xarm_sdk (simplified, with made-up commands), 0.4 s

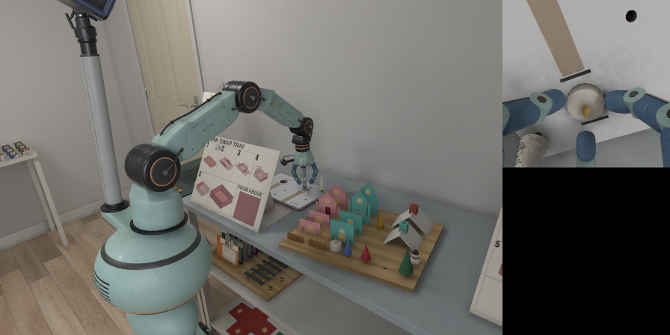R 642 23 46, 1 -1 -100, 78 62 0, 39, tips 0 -29 146, 23 13 146, -24 14 146. Base. Camera -400 -899 701, 59 72 -38, 74 -66 -10
arm.set_servo_cartesian([641.9, 22.8, 46.3, 179.8, 0.7, 128.4])
arm.set_gripper_position(234)
arm.move_thumb(0.0, -28.7, 146.0)
arm.move_index(22.8, 13.3, 145.8)
arm.move_middle(-24.0, 13.6, 146.0)
base.move(0.0, 0.0, 0.0)

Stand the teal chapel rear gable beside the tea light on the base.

arm.set_servo_cartesian([641.0, -0.8, 101.6, 179.8, 0.7, 130.8])
arm.set_gripper_position(244)
arm.move_thumb(0.0, -28.3, 146.7)
arm.move_index(24.5, 13.8, 146.6)
arm.move_middle(-24.3, 13.9, 146.8)
base.move(0.0, 0.1, 0.0)
